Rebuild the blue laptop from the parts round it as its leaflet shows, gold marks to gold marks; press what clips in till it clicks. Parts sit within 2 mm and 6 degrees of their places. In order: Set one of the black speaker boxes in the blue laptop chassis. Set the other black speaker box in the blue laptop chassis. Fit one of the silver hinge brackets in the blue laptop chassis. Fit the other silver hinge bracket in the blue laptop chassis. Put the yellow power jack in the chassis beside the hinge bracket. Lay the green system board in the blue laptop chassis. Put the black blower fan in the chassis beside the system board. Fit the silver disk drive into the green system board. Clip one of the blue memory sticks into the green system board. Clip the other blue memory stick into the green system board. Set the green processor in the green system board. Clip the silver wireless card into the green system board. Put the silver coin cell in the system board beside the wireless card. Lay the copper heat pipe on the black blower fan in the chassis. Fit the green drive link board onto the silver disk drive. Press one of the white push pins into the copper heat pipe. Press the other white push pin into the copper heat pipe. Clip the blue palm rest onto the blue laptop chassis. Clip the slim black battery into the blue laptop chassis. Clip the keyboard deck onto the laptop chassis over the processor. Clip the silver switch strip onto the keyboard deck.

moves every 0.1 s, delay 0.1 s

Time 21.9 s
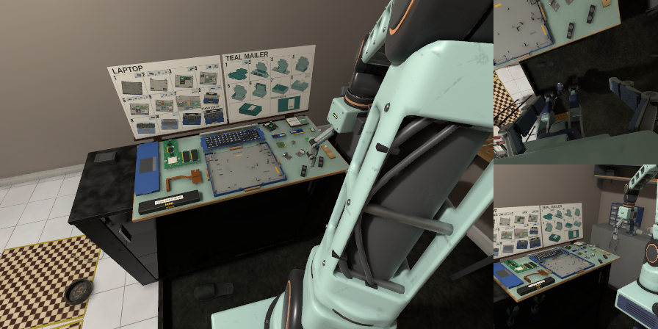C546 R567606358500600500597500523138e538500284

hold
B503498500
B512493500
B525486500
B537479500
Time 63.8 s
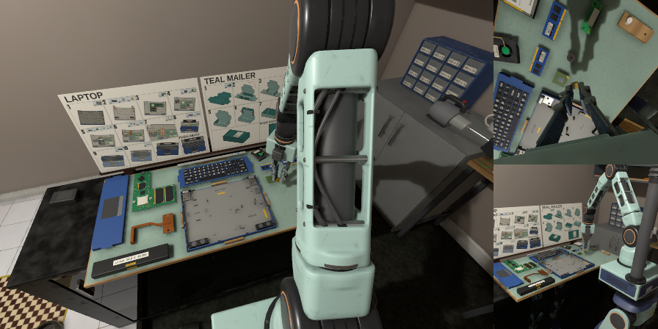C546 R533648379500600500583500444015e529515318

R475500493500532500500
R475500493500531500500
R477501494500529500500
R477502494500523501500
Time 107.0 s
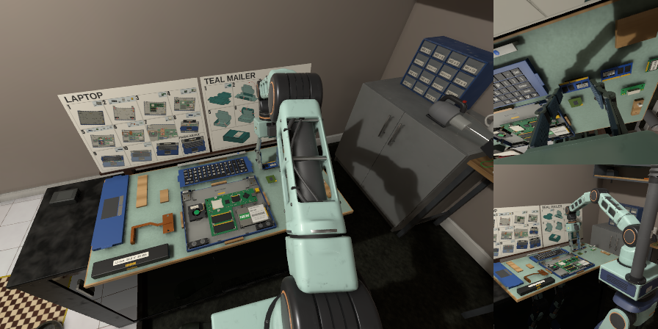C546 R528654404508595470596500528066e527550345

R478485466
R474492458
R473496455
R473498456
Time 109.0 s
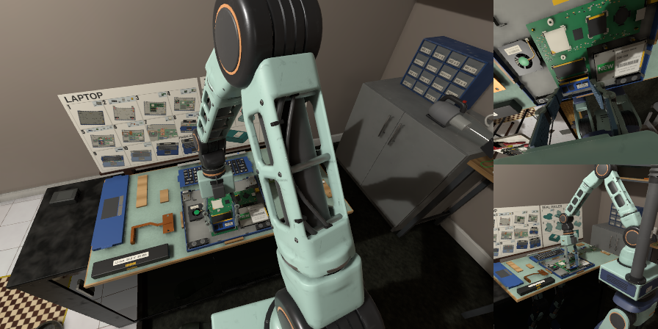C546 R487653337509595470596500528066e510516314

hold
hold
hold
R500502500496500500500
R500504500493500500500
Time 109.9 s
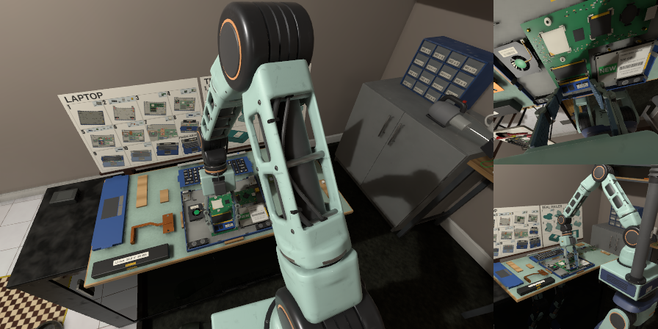C546 R487655337508591460596504528066e510520320

R500501500
hold
R501500502
hold
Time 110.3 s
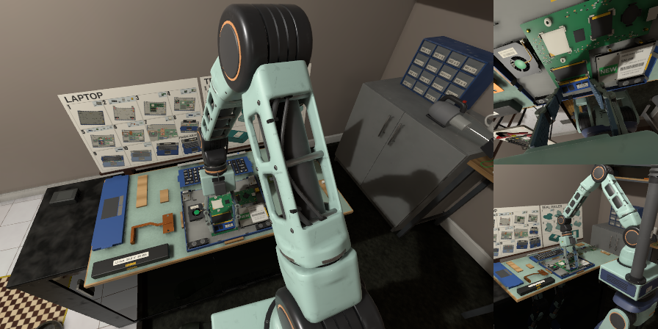C546 R487655337508591460596504528066e510521320

R500501500502500500500
R500502499505500499500
R500502499507500499500
R499502499507500499500
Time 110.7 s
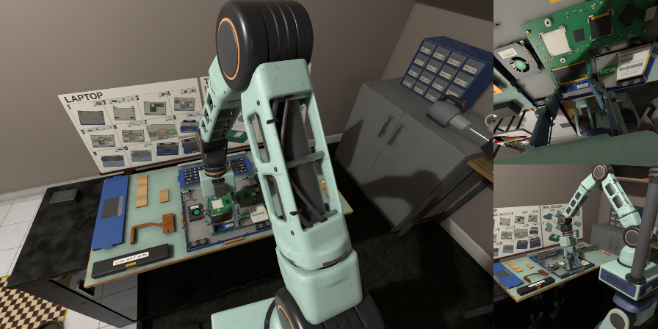C546 R487655337509593465596502528066e509520319

R500501499505500499500
R500501499
R500503500
R500506500
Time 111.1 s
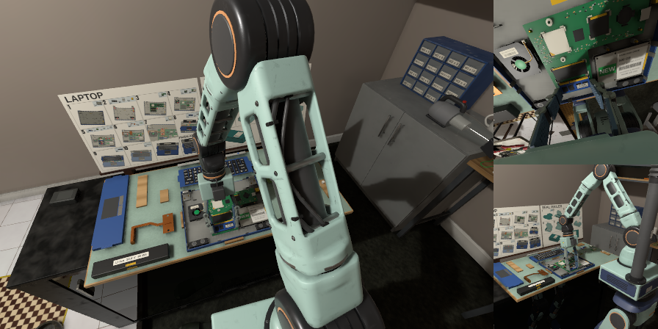C546 R487656337509595471596499528066e508517315

R500508500
R500510500
R500513500
R500514500
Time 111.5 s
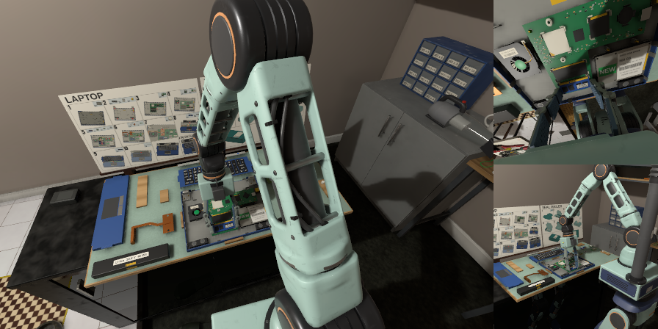C546 R487656337509595470596499528066e508518317

hold
hold
hold
R500507500
R500502500499500500510
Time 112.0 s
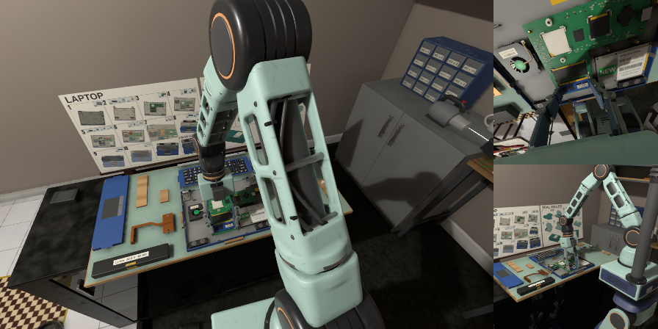C546 R487656338509595471596499528066e508518317

R500500500499500500507
hold
hold
hold
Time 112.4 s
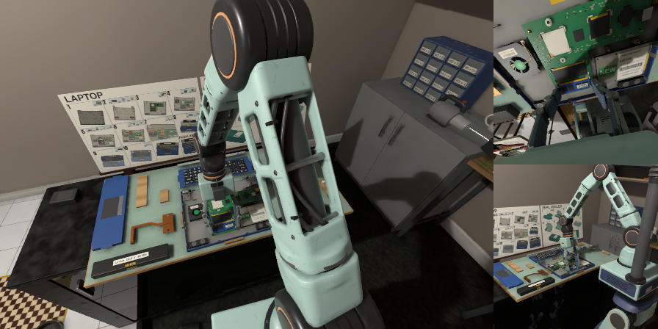C546 R487656337509595470596500528074e508518316

R500500500
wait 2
R500496500
R501491502
R507486508
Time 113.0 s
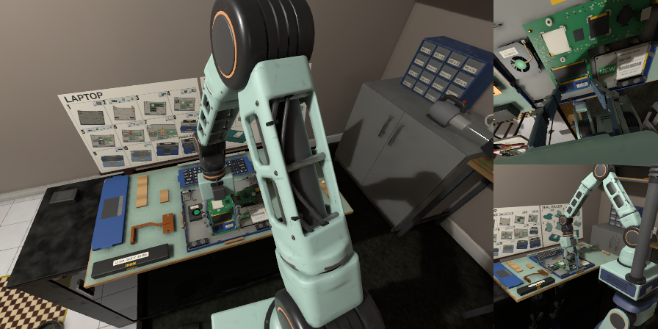C546 R487655337509595470596499528074e508518316

R515483517500500500506
R525487529
R532493537
R536497542
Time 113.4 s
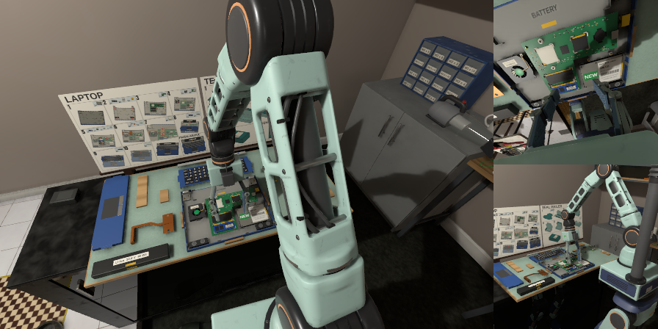C546 R495649346509595470596500528080e513516315

R537500542
R537501543
R537501543
R537500543
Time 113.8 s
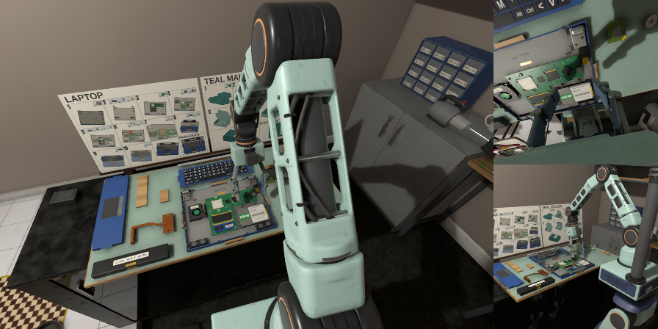C546 R511649365509595469596500528080e519521323

R536500542
R536501542
R537501543
R536501543
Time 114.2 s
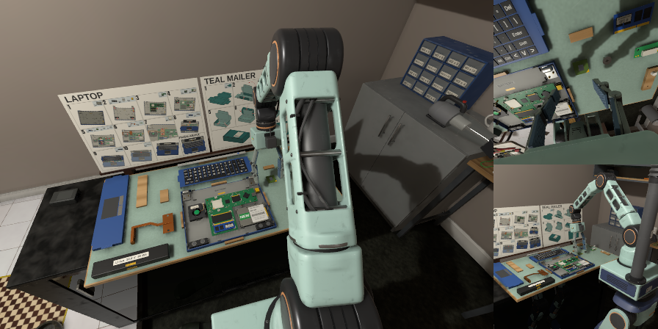C546 R527648383509595469596500528080e526530333

R536500542
R536501541
R534501539
R528502533502500500500
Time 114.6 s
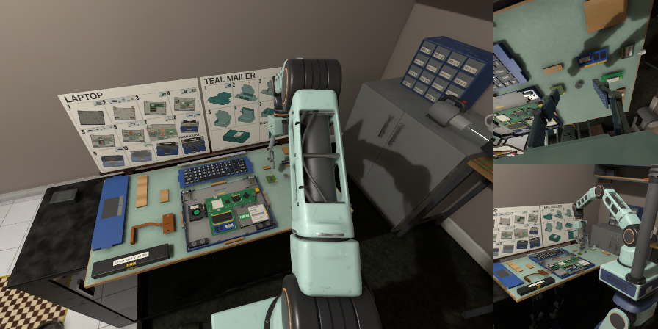C546 R542648402509595469596500528080e533544342

R521503525
R514505516
R507508509
R502506504
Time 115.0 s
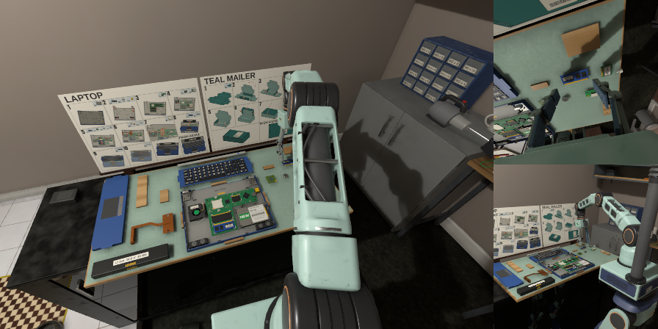C546 R551650411509595470596500528080e537557348

R500504501
hold
hold
hold
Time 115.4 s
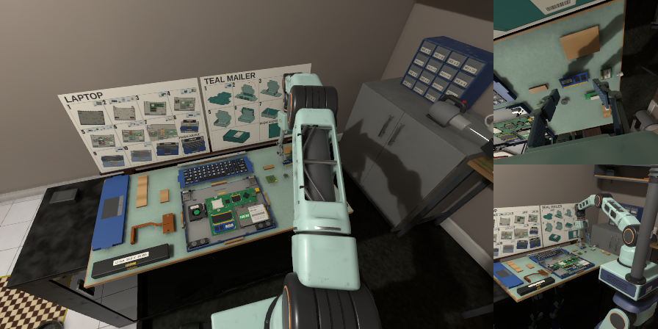C546 R551652412509595470596500528080e538559349

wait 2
R500504500
R499508500
R499510500
R500509500
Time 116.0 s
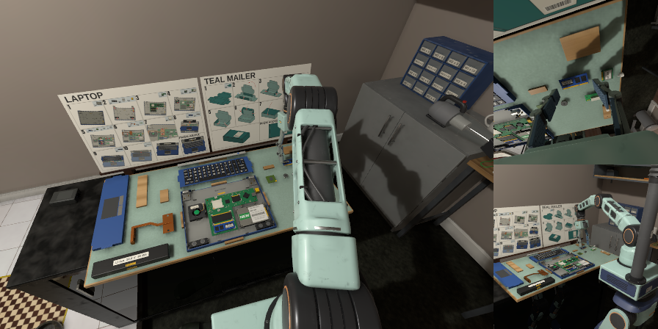C546 R551653412509595470596499528079e538560349

R500507500
R500505500
R500503500
hold
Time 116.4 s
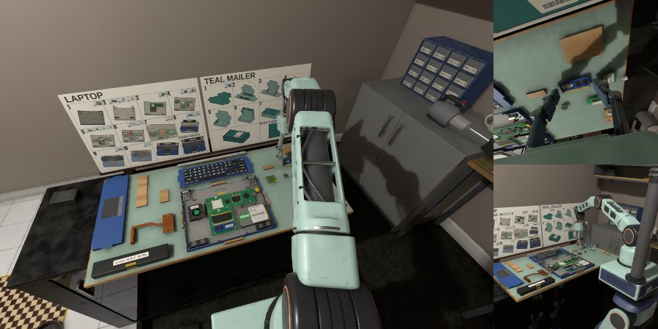C546 R551657412509595470596500528080e538561350

hold
hold
R500500500500500500480
hold
hold
